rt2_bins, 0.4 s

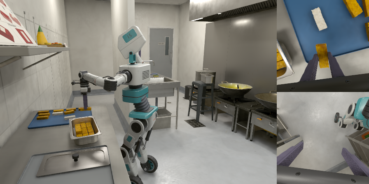R 233 -451 423, 0 0 -100, 0 100 0, 128. L 256 466 97, 1 0 -100, 56 -83 0, 32. Base. Camera -719 1567 555, 41 -88 -23, -91 -42 -1

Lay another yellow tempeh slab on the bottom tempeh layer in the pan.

0 128 128 128 128 128 128 0 95 159 130 127 128 69 195 128 128 128
